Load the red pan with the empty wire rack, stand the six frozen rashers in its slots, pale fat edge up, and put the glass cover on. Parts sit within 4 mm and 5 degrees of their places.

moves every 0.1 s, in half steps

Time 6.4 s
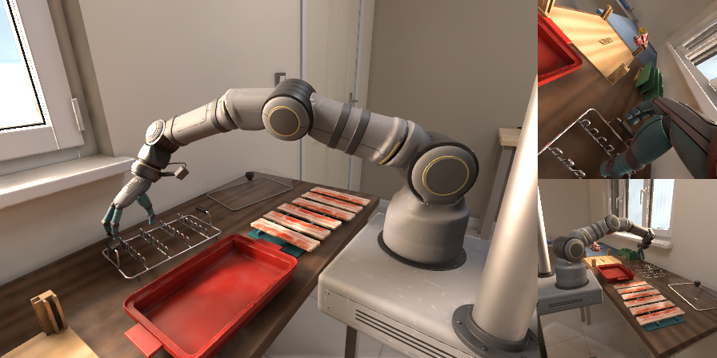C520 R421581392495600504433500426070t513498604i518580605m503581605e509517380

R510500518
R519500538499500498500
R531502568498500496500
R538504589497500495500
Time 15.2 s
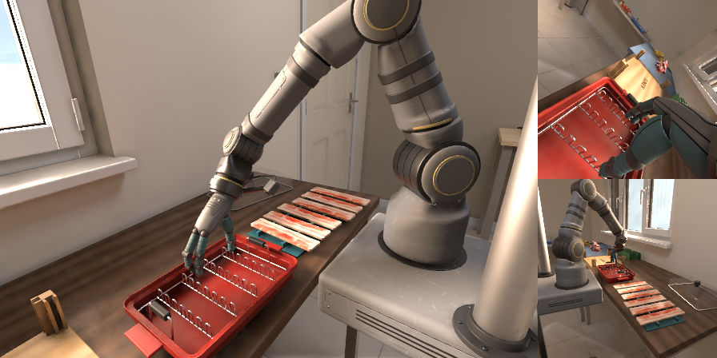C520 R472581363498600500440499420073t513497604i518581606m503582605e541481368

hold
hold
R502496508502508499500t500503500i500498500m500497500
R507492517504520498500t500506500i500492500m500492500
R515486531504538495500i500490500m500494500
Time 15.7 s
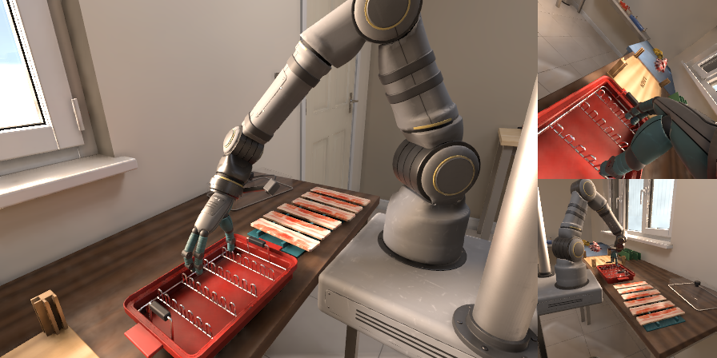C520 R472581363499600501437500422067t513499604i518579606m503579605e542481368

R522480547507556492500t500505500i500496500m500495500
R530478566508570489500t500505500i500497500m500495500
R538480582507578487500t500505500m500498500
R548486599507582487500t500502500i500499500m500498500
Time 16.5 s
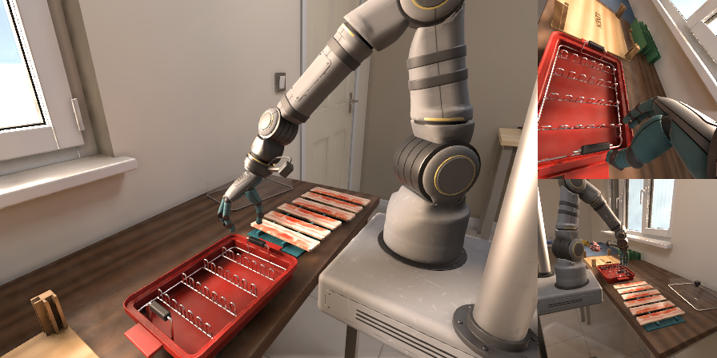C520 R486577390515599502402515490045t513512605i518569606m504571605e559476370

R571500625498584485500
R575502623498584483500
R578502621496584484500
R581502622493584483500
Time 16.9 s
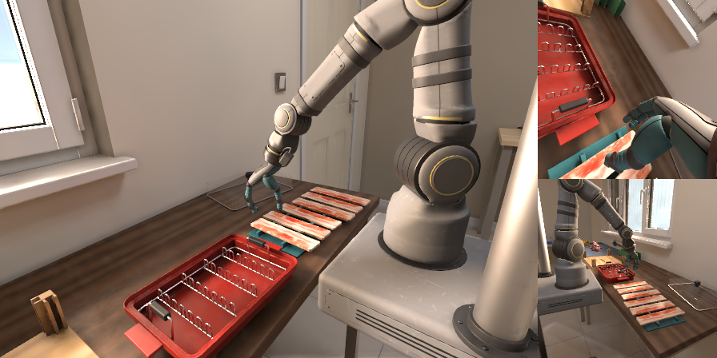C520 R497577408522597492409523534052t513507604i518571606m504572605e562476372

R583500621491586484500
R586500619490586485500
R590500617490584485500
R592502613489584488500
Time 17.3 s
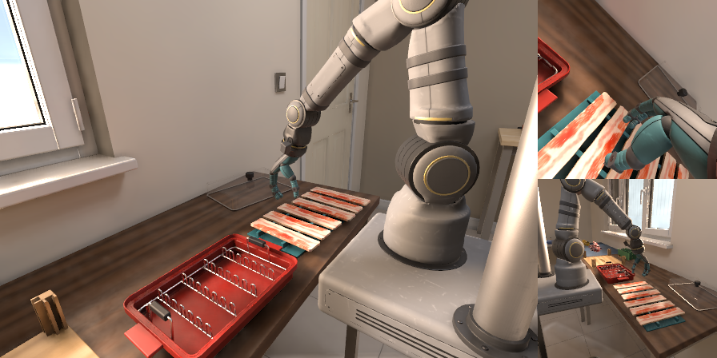C520 R510577426522595476436532569052t513507604i518571606m504572605e560476374

R596502612487584489500e446514523
R598502611486584492500
R599500610485584494500
R602500606485584497500
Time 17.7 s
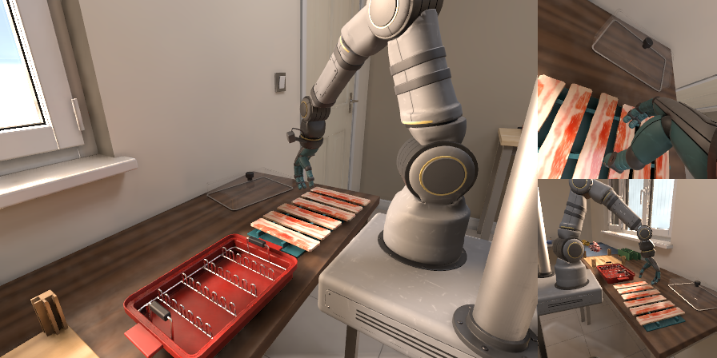C520 R525577443512591461474541587052t513507604i518571606m504572605e551479379

R604500602486584499500
R604504598486582499500
R603510592485580502500
R596522582486576503500
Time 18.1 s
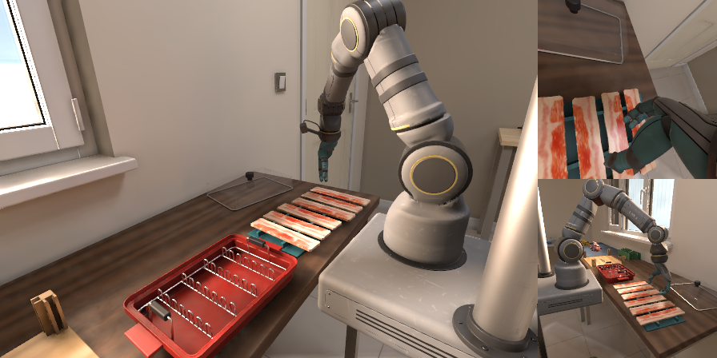C520 R541577458492587452515549586052t513507604i518571606m504572605e543485390

R587534571487574505500
R573548558489568504500
R559556545491560505500
R542552531493546504500
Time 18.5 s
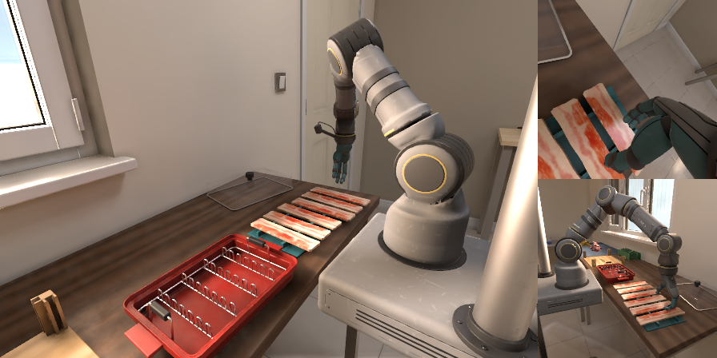C520 R553583468471583453544555571052t513507604i518571606m504572605e541493403

R528540521496534505500
R516524512
hold
hold
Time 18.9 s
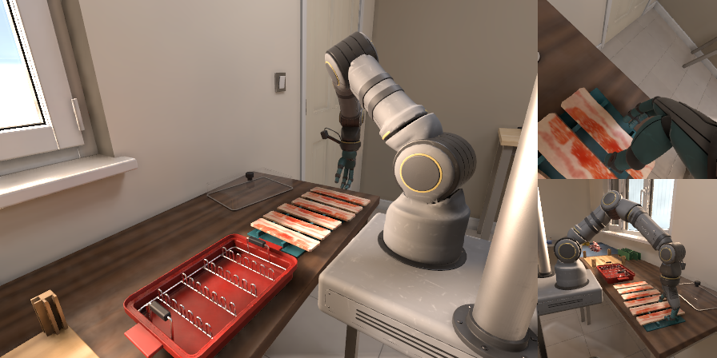C520 R556589471463582456553558562052t513507604i518571606m504572605e542497408

hold
hold
R501516502t500505500i500496500m500495500
R501530502
R499544503t500505500i500496500m500495500
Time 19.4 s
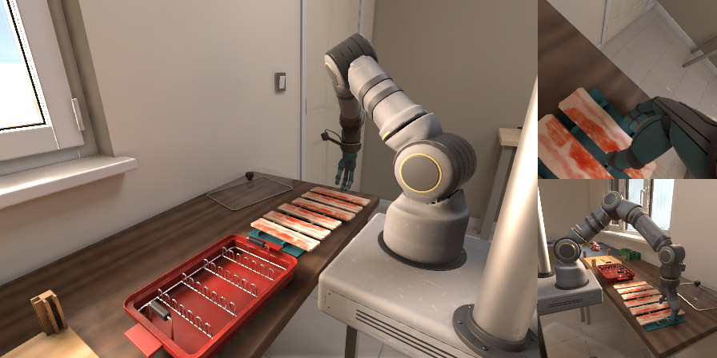C520 R556591471463582456553558562046t513510605i518569606m504568605e542498409

R498544501t500504500i500495500m500495500
R497536499t500504500i500495500m500495500
R495526496t500504500i500495500m500495500
R494516494t500504500i500494500m500495500
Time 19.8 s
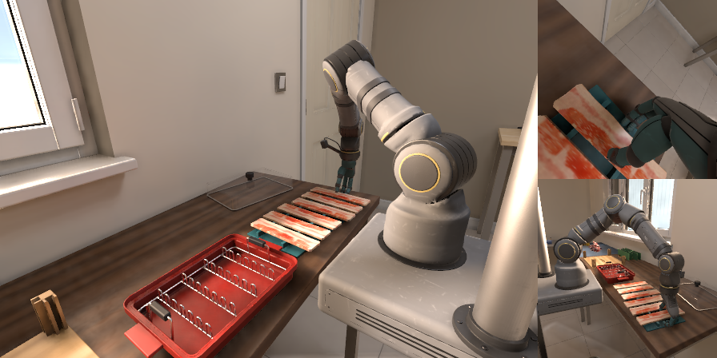C520 R556597471463582456553558562036t513514605i518563606m504563605e541500411

R493508492t500504500i500494500m500495500
R494496494t500504500i500495500m500495500
R497484495t500504500i500494500m500495500
R498474496500502500500t500504500i500494500m500495500e493492488
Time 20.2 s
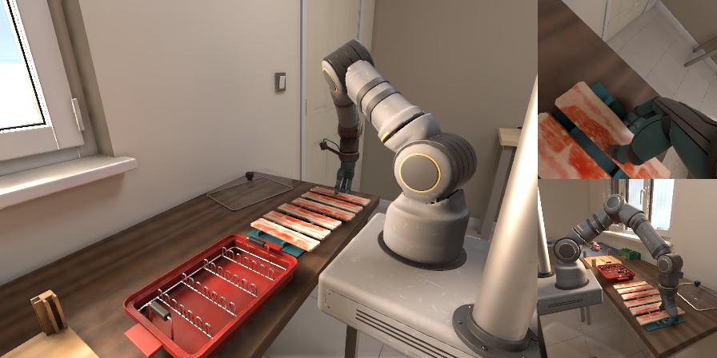C520 R555597470463582456553557562026t513518605i518556606m504557605e541500410

R498470496t500505500i500494500m500495500
R494474494t500505500i500494500m500495500
R493478495t500505500i500494500m500495500
R492482493t500505500i500493500m500495500
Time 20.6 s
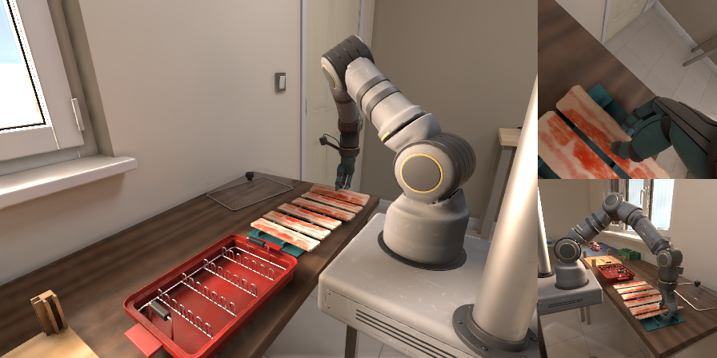C520 R555593469462582457554557562014t513524605i518550606m504551605e540498408

R494488494t499505500i500493500m500495500
R497492495t499505500i500493499m500495500
R496494497t500505500i500495499m500495500
R494484497501496497500t500502500m500497500
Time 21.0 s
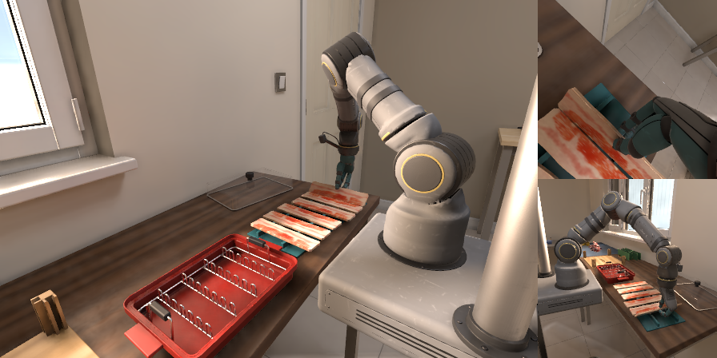C520 R554591469462582457554557562004t513528605i518544606m504545605e540497407

R487470493501492497500t501505498i499495498m500500499
R476442486504484495500t501509496i499492497m500499498
R465418478507478496500t501512496i499492497m500498498
R450404468511472494500
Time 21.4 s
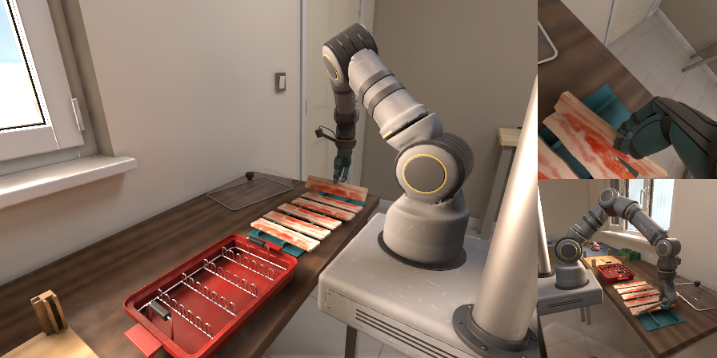C520 R551584467467584456550555567002t512529604i518542606m504545605e539493401

R437404457511466494500m500497499
R416422439512460493500i499492497
R397444422514456492500
R381468404516452491500
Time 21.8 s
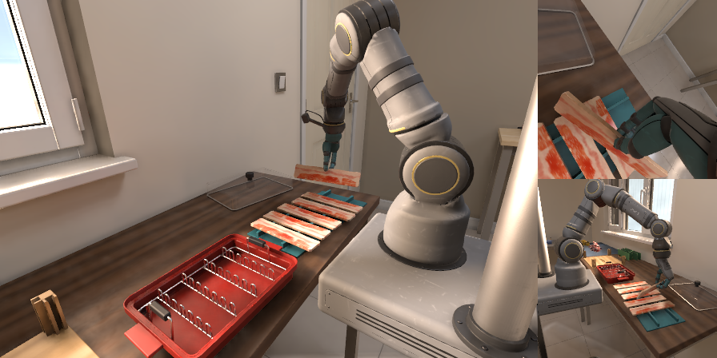C520 R540571459479588457538548579002t512529604i518542606m503545605e542484386

R373484390517450493500e548460405
R371492379518448495500
R375496373519446497500
R383498366520444498500
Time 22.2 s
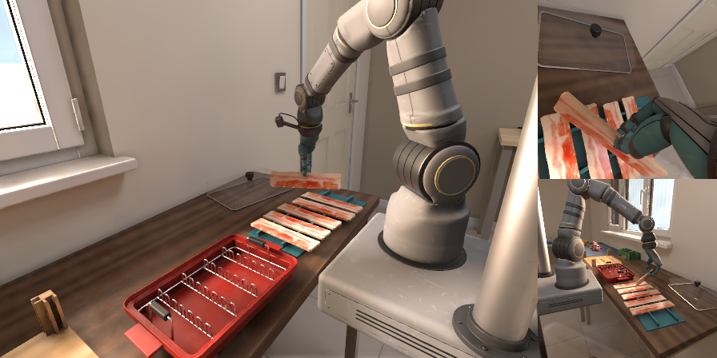C520 R520568441494593463516538591002t512529604i518542606m503545605e552477372

R389500360520444498500
R396500357519444501500
R401496354520446503500
R411494351522446506500
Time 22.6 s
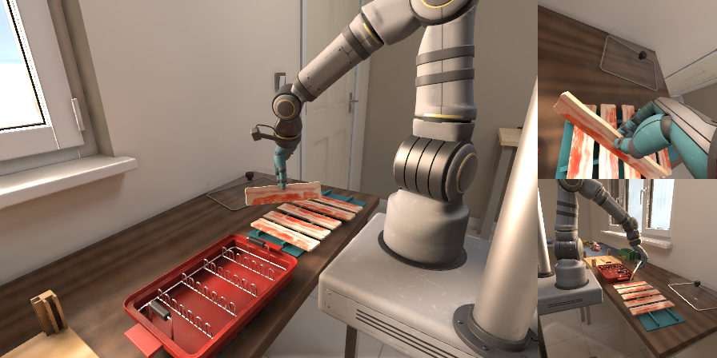C520 R504569419504596473488528595002t512529604i518542606m503545605e567476376

R418492347520446507500
R428494341520446507500
R435494337518446508500
R444496332517446511500
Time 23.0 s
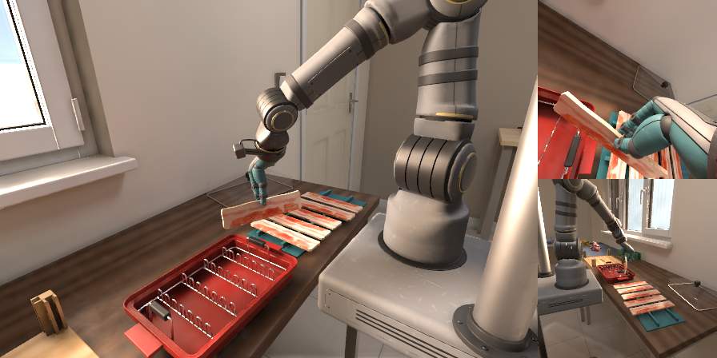C520 R492568395507599486459516590002t512529604i518542606m503545605e568476375

R450498331516448512500
R461506339516448512500t503511496
R469512353514452513500
R478522377511456512500
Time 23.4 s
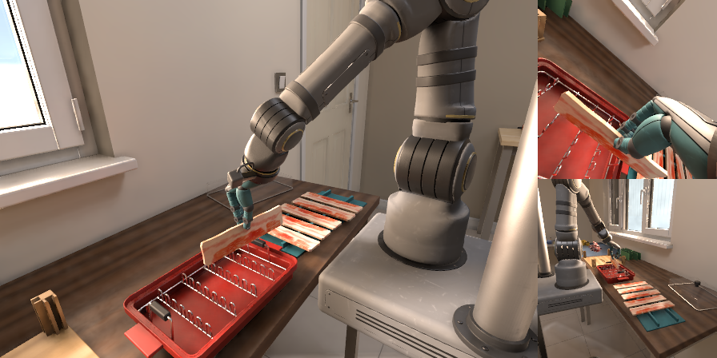C520 R484568369503600497435504576002t513529604i518542606m503545605e564475369

R486530400509462511500
R491530430507470508500
R494524453503478505500
R498514476
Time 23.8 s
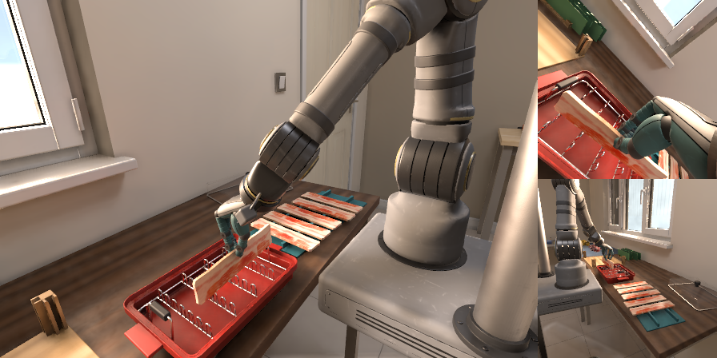C520 R482573356498600502422497563002t513529604i518542606m503545605e560476364

hold
hold
hold
hold
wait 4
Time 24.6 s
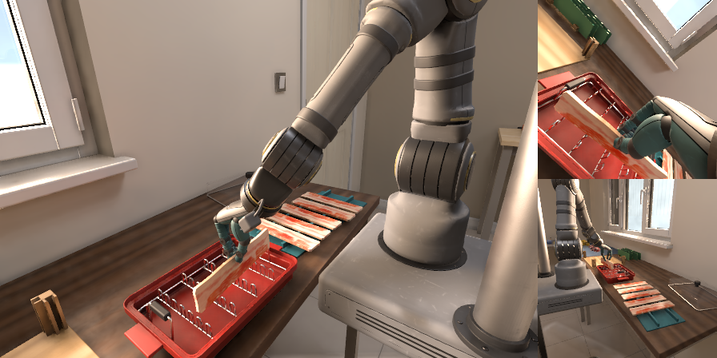C520 R482574354498600502421497561002t513529604i518542606m503545605e560476363

R499512503503510505500
R497524504505518509500
R498536501505518509500
R498538501e475512454
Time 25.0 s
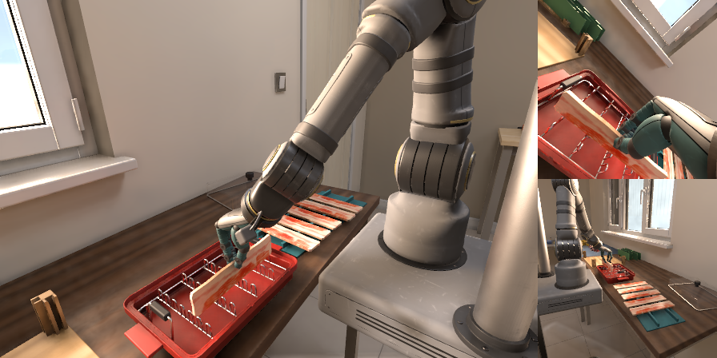C520 R482578354494600504426493567002t513529604i518542606m503545605e557476360

R500538500e478512460
R501534502
R499534503
R499534503
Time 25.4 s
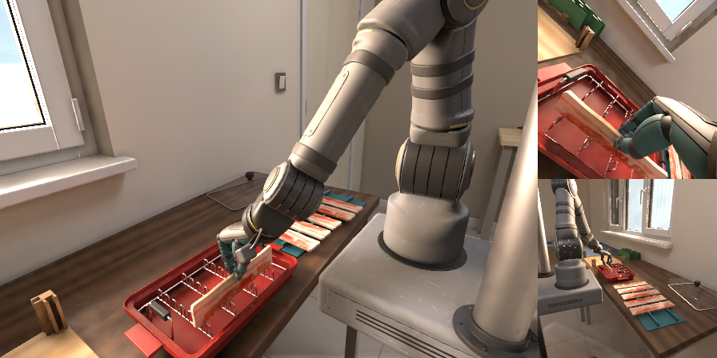C520 R482583354494600505427492568002t513529604i518542606m503545605e554478354

R499532503
R501528502
R502520504
hold
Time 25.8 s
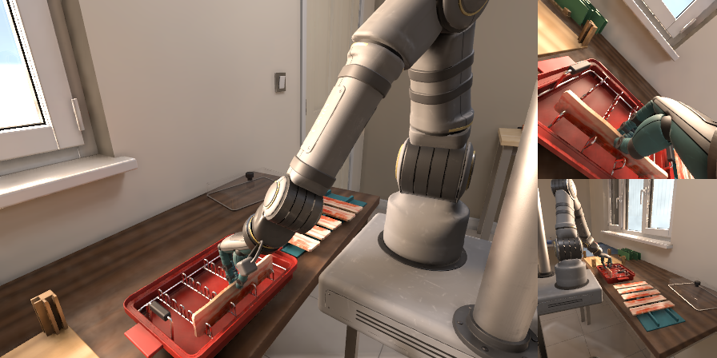C520 R482588354494600505427492568002t513529604i518542606m504545605e551480350

hold
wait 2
R499500503t501506499i499496499m500499500
R498498501t500500501i500501500m500500501
Rt500499500m500501500
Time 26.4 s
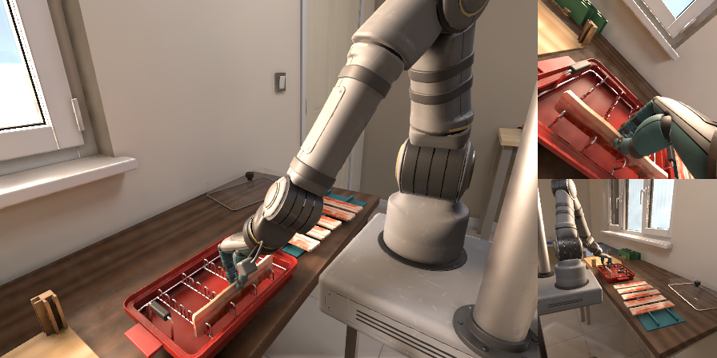C520 R482588354494600505427492568004t512528605i518542606m503545606e551480350

R498498501t500499500i500502501m500502500
R499488503t500499499i500504501m500503499
R497476504t501498499m500504499
R498458505t501492500i500513500m500510500
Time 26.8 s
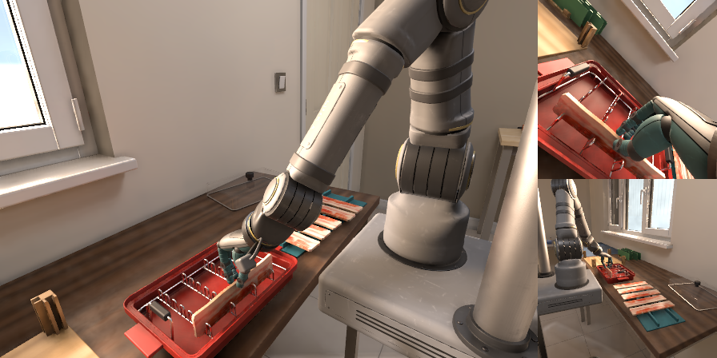C520 R481586354494600505427492567009t513526604i518546606m503548604e552480351

R493446513t500487500i500518499m500514500
R475442550496486497500t500483501i500518500m500516501
R458446594494472494500t500483500i500519499m500517500
R448458625492462490500t500490500
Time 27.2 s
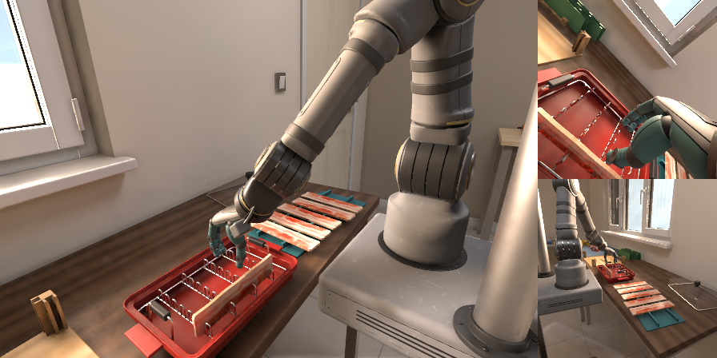C520 R477577362496600502421495561046t513508605i518567606m503567605e556477359

R447468632494460489500t500496499
R452480625495464491500m500503500
R458486615497468495500t500501500
R462490610498472496500
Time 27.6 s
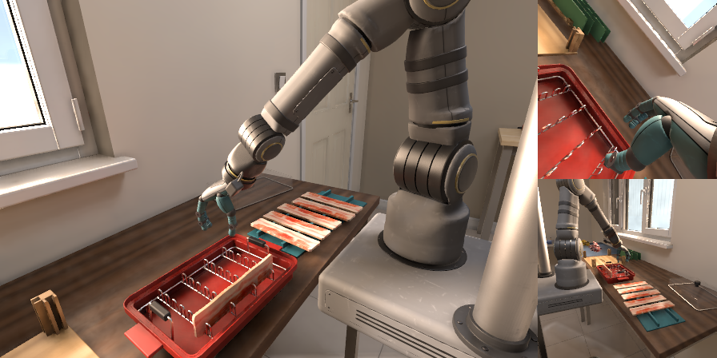C520 R470574381501600498411502545053t513507604i518572605m503572605e555477364

R467492605500474496500
R472496607500474496500
R476498609499472494500
R483502614497470495500
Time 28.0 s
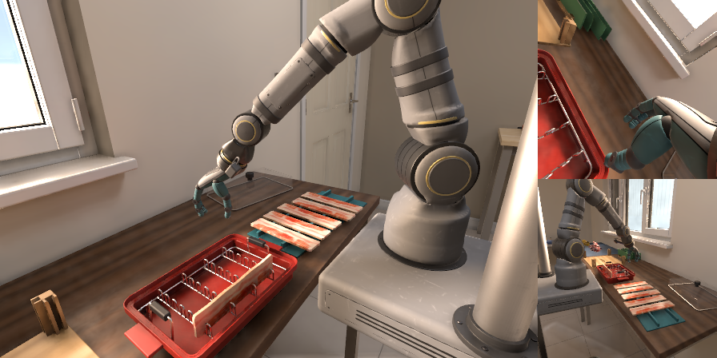C520 R466574397505600498406506532052t513507605i518572605m503572605e549478371

R487502617497468495500
R495502624496464493500
R505502632497460490500
R524502642498454488500
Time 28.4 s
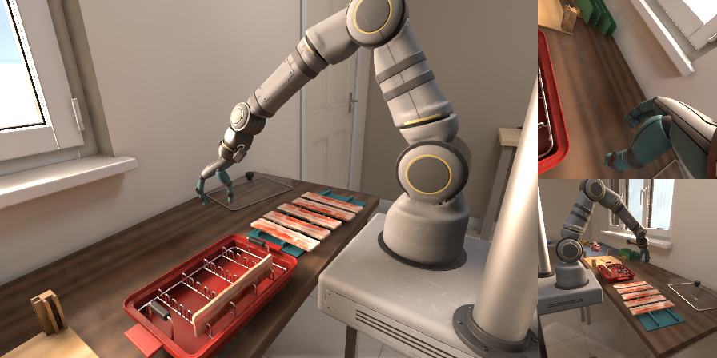C520 R465575416511599498402511513052t513507605i518572605m503572605e545482383

R547504652499448487500
R576504650501442486500
R606506642503440485500
R638506625505438484500
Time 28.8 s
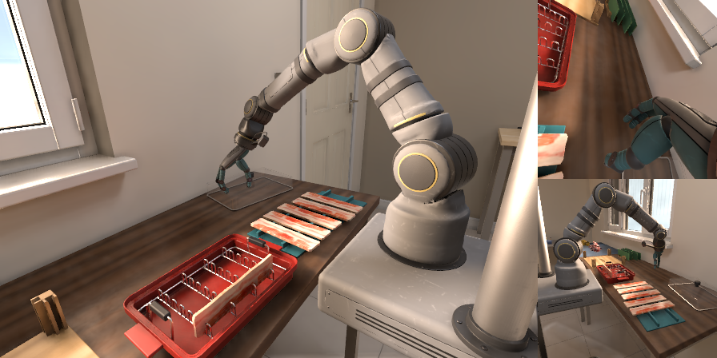C520 R477575439519598503403519483052t513507605i518572605m503572605e544488397

R666506607506438483500
R696508586506438483500
R718510567508438482500
R724518545509442484500
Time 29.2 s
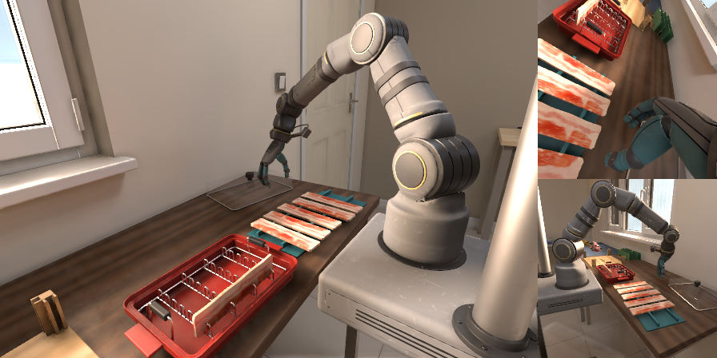C520 R508577454524596514416528453052t513507605i518572605m503572605e553488403

R713532526508448486500
R685546512508454489500e543488495
R653560504506462490500
R616562500507470492500
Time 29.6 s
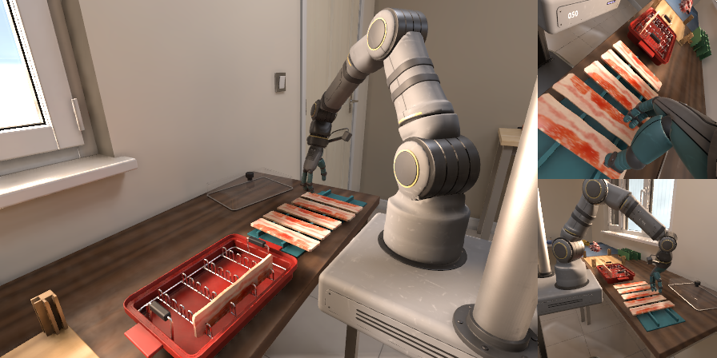C520 R537584456525594524432535436052t513507605i518572605m503572605e561486403

R581554498505478493500
R551536497
R526520497501492497500
hold
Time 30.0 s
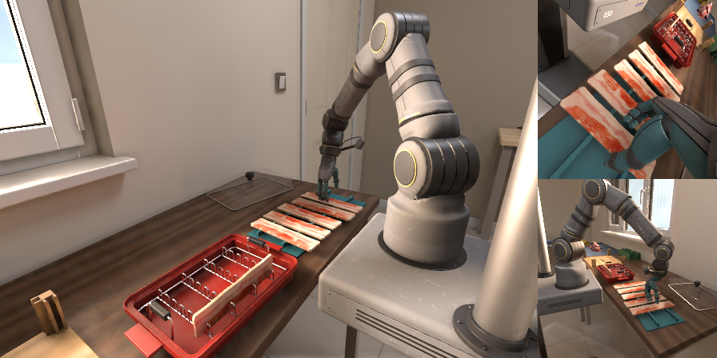C520 R545590456525593528438537431052t513507605i518572605m503572605e563487404

hold
hold
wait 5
R498508501
R497516504
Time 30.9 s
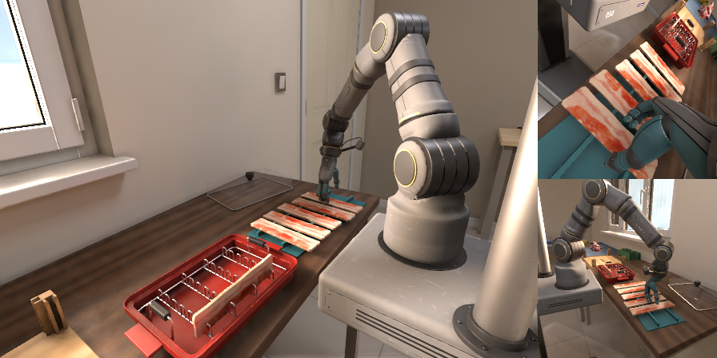C520 R545591456525593528438537431052t513507605i518572605m503572605e563487405

R497520504
R500520504502500499500
R508514510506500494500
R516510516512500489500
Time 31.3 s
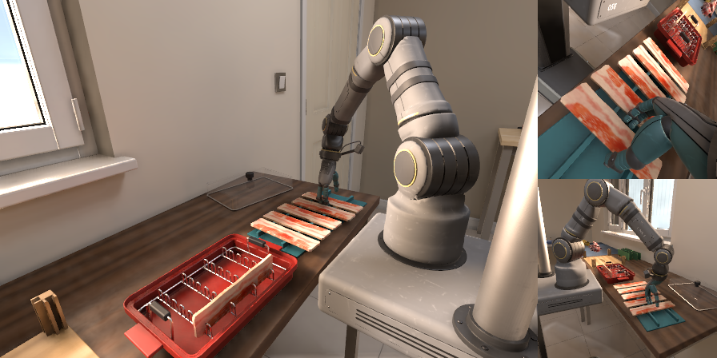C520 R546593457526592529438539432052t513507605i518572605m503571605e562489406

R522504524516500484500
R524502528518500483500
R522500527518500483500
R515494519517500486500
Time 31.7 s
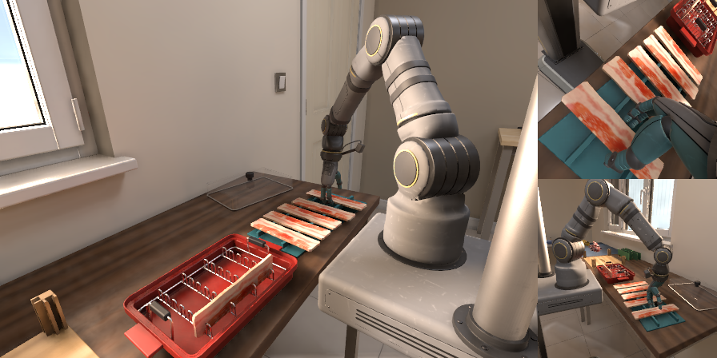C520 R549593461534586537442550436052t513507605i518572605m503572605e561488406

R504484507514500488500
R494474494511500491500
R491476491508500493500
hold
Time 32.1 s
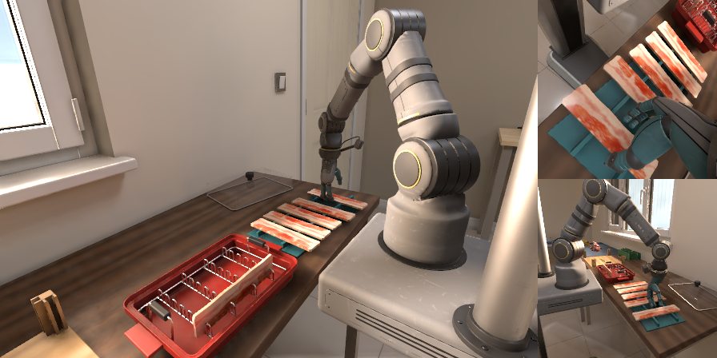C520 R549590461538582542445557439052t513507605i518572605m503572605e560486402

hold
hold
hold
R496512497t500503500i500497500m500497500
R495524496500502500500t500505500i500495500m500495500
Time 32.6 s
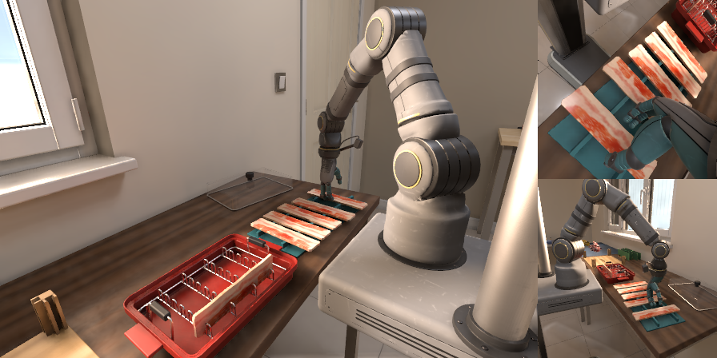C520 R549590461538582543445557439052t513507605i518572605m503571605e559486402

R495536496i500495500
R497540499t500505500i500495500m500495500
R501534502t500504500i500495500m500495500
R505526504t500504500i500495500m500495500
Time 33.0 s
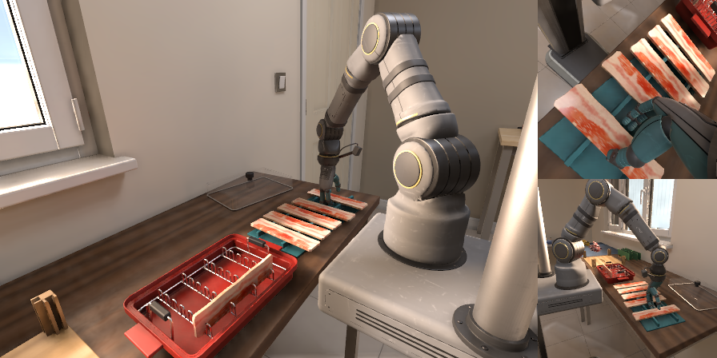C520 R549596460539582542445557440040t513513605i518565605m503565605e558488405

R506516506t500504500i500495500m500495500
R507508508t500504500i500495500m500495500
R506496506t500504500i500496500m500496500
R502484504t500504500i500496500m500496500
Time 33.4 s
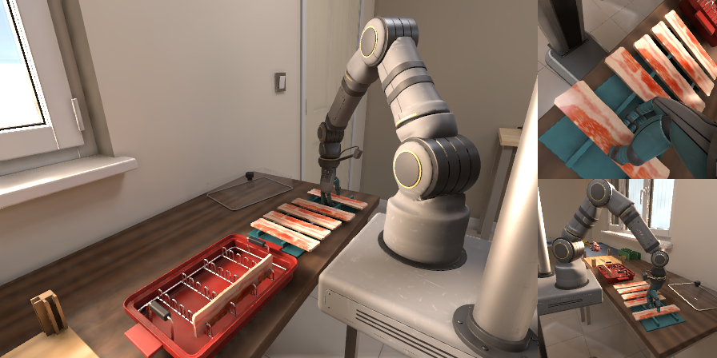C520 R549597461539582542444557440029t513517605i518559605m503559605e559489406

R502476504t500504500i500496500m500496500
R502472504t500505500i500496500m500496500
R506474506t500505500i500496500m500496500
R507476508t500505500i500495500m500496500
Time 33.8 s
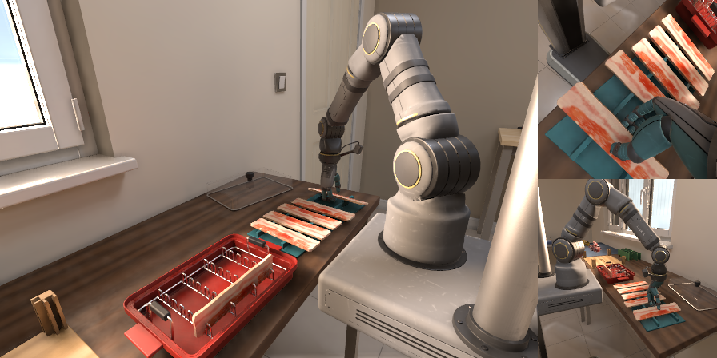C520 R550594462539582542445557440020t513522605i518555605m503555605e559487404

R507482508t500505500i500495500m500496500
R506488506t500505500i500495500m500495500
R503492505t499505500i500495500m500495500
R500494504t499505500i500495500m500495500
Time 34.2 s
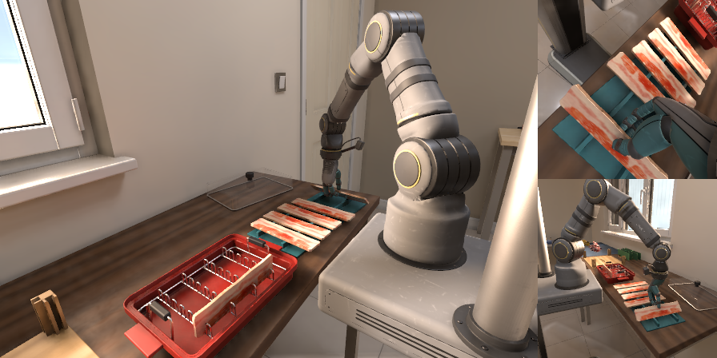C520 R551591463539582542445557440009t513528605i518549605m503550605e560487403

R492484502498504501500t500505500i500495500m500495500
R482468501498508501500t500505500i500494500m500495500
R462440498496514505500t500501500i500497500m500497500
R442414498494520506500t500505498i500497498m500499499
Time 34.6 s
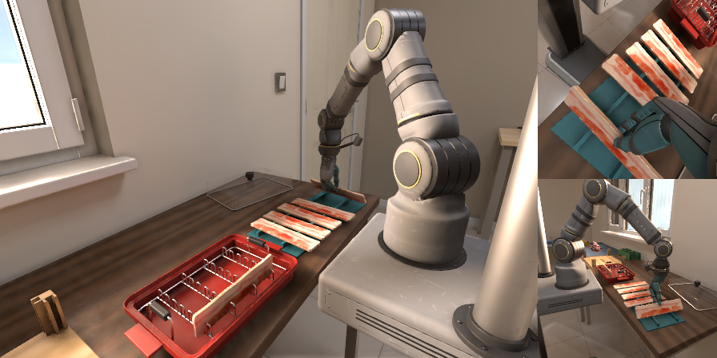C520 R549587463540583540442556441003t513530605i518546607m503546606e560486402

R416402494491526509500t501510496i499494497m500499498
R389404490491532512500t501514495i499494496m500498498
R357424481490538515500
R330446469488544516500i500493497m500496498
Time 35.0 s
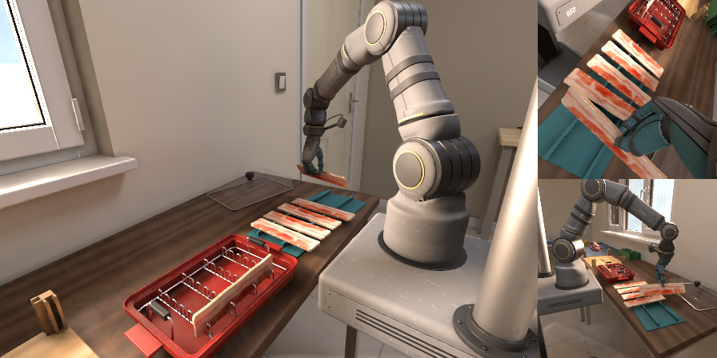C520 R533573461540586530430550449002t512532604i517546605m503546605e557484398

R312468453489548517500
R308482437490550519500
R317492421491552521500
R332494408492552523500
